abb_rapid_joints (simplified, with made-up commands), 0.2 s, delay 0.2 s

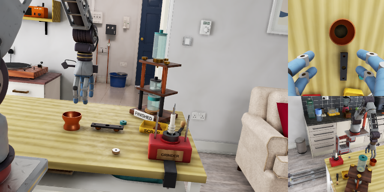R joints 10 35 102 -1 42 -10, 781 -97 150, 0 -1 -100, 100 1 0, 82, tips 18 -49 147, 18 49 147, -18 49 147, -18 -48 147. Torso joints 507. Base. Camera -230 -342 454, 96 0 -26, 3 -100 10
MoveAbsJ [9.7,35.1,102.4,-0.7,42.2,-9.6], v10, fine, tool0;
g_MoveTo 81.9;
Set_thumb [18.2,-49.3,146.7];
Set_index [18.4,48.6,147.0];
Set_middle [-18.4,48.7,146.8];
Set_ring [-18.4,-48.3,146.7];
Set_torso [507.0];
Set_base [0.0,0.0,0.0];

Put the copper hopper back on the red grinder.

MoveAbsJ [4.8,40.2,100.8,-0.4,38.5,-4.9], v200, fine, tool0;
g_MoveTo 82.4;
Set_thumb [18.2,-49.4,146.7];
Set_index [18.4,48.5,147.0];
Set_middle [-18.4,49.0,146.8];
Set_ring [-18.4,-48.7,146.7];
